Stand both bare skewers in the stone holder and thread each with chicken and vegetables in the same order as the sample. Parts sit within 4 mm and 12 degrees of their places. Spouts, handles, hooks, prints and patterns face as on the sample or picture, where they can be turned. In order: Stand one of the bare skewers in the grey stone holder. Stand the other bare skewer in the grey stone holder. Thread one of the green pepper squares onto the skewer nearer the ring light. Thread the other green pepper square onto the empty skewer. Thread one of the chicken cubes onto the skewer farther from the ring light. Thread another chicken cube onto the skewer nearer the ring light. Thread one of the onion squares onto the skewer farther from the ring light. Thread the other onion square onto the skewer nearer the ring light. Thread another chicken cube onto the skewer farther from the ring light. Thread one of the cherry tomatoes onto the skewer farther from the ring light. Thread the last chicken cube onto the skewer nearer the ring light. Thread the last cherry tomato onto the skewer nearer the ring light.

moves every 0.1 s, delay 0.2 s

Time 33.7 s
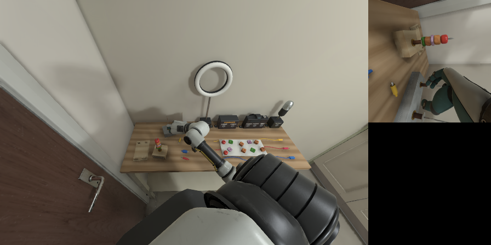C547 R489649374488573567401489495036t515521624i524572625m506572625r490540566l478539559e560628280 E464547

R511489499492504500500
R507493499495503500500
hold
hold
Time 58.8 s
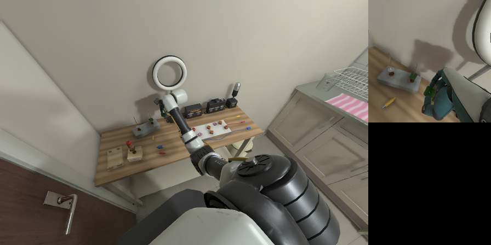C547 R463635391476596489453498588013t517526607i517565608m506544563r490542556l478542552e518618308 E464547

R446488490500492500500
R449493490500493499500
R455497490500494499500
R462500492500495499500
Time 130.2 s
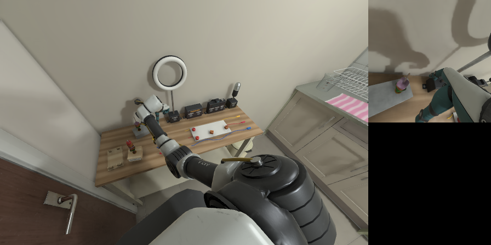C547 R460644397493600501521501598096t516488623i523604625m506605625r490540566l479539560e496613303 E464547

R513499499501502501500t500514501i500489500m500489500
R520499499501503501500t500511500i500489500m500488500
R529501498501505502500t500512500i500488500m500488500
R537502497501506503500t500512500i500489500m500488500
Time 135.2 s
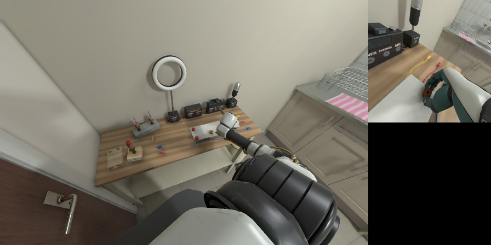C547 R574666394487597523587500549018t515530624i524562626m506563625r490540564l479539558e586605295 E464547

R499494500t502516495r500500497l500500498
R495490500500499500500r500500497l500500498
R489487500500498500500
R481484500500496500500r500501497l500501498
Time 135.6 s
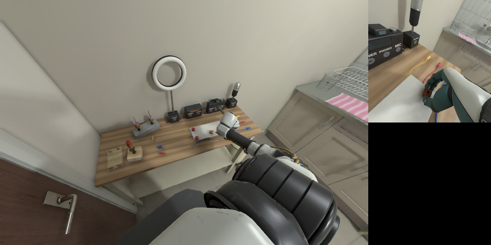C547 R574665394488597523587499549018t515530624i523562625m506563625r490540560l479540555e587605295 E464547

R472480501500493500500
R461480501500490500500
R452482501499488500500i499491497r499501499l500501499
R446484501499486500500
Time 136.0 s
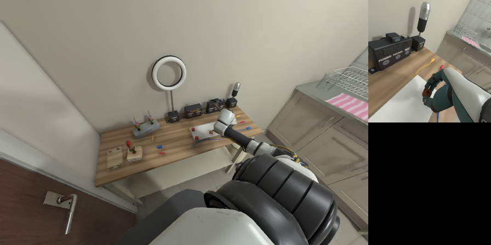C547 R566659394486596522583500555017t515530624i523562625m506563625r490541557l479541552e587604296 E464547

R443484501500485500500
R442484500500485500500r500502499l500500499
R442484499500485501500
R443483499500485501500
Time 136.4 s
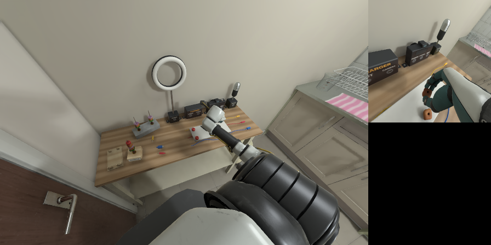C547 R544653394482597518571500570017t515530624i524562625m506563625r490542556l478542551e576613297 E464547

R444482499500485500500
R444482498500486500500
R443482498501486501500
R443482498501486501500
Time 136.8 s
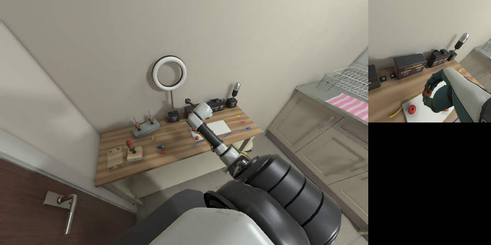C547 R521646394478597514555500584017t515530624i524562625m506563625r490543556l478542551e558622298 E464547

R444482498500485500500
R443483497500485500500
R443483497500485501500
R443483496500486501500
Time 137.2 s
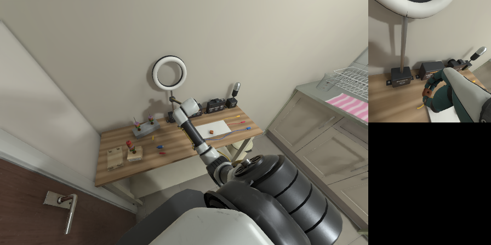C547 R499639393475596509537500593017t515530624i524562625m506563625r490543556l478542551e537625299 E464547

R445481496500486500500
R445480495501486500500
R444478495501485500500
R445479494500486500500
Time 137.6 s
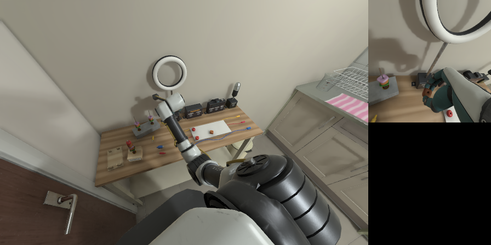C547 R476633392474596504517501599017t515530624i524562625m506563625r490543556l478542551e517623300 E464547

R445479494500486500500
R445483494500486500500
R444487493501486500500
R446492492501487500500
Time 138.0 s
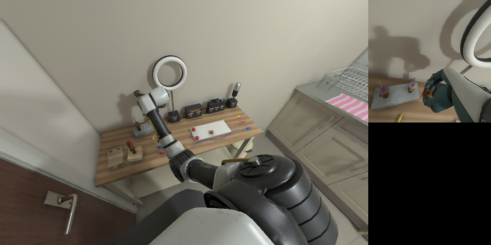C547 R453625390474597499497500600017t515530624i524562625m506563625r490543556l478542551e500616301 E464547

R448497491500489500500
R455501492500491501500
R464503492501492501500
R475503494501494501500
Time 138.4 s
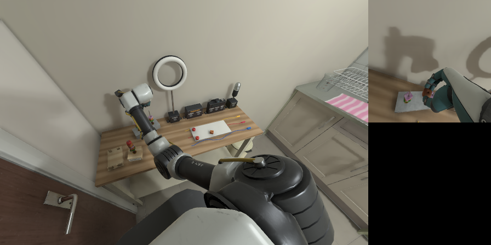C547 R432623387475597494480500598017t515530624i524562625m506563625r490543556l478542551e487608301 E464547

R485503495t503516495
R493501497500499500500
hold
hold
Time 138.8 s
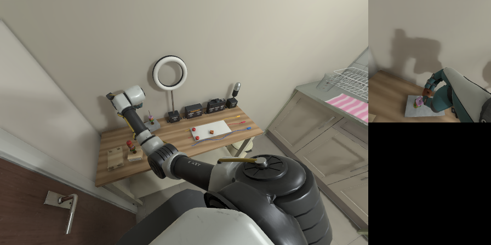C547 R423625385475597493473499596017t516530624i524562625m506563625r490543556l478542551e483604300 E464547

hold
hold
R500498498
R501498498
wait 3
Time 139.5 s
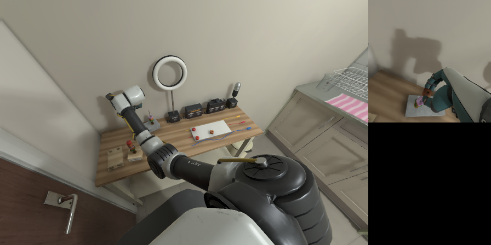C547 R423625385475597493473500596017t516530624i524562625m506563625r490543556l478542551e482604300 E464547

R500499498t502519494i498489496m499491496
R500500498t502523492i498487496m499489496
R500503497t502524491i498487495m500489495
R500505497i498486495
R500507498
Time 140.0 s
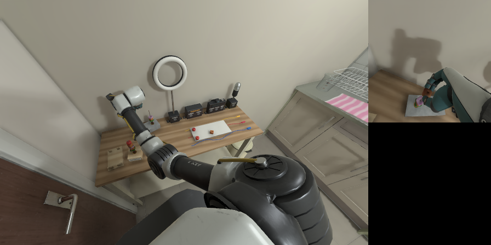C547 R423625385475597493473500596017t516530624i524562625m506562625r490543556l478542551e482604300 E464547

R500507499
R500507499
R500507498
hold
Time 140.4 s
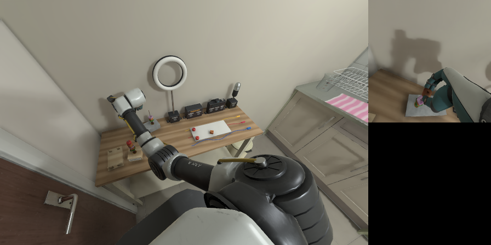C547 R423628385475597494473499596016t516530624i524561625m507562625r490543556l478542551e483605300 E464547

hold
R500507497
R500508497
R500512496
R500515496
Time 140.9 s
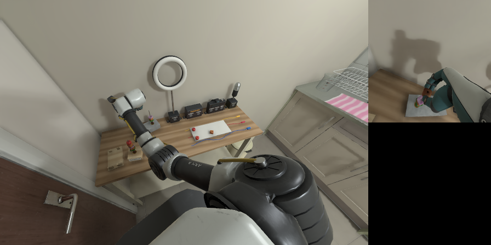C547 R423628385474596494473499596016t516530624i524561625m507562624r490543556l478542551e483605300 E464547

R500519496
R500523496
R501525497
R501526497
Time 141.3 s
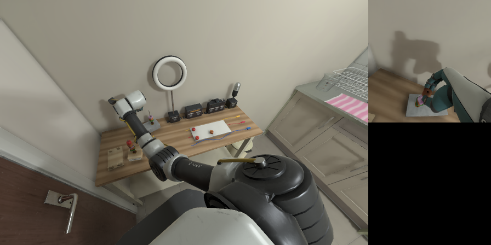C547 R422630385474596495473498596016t517530624i524561625m507561624r490543556l478542551e483606300 E464547

R500525498
R500525497
R500524497
R500524497m499491497
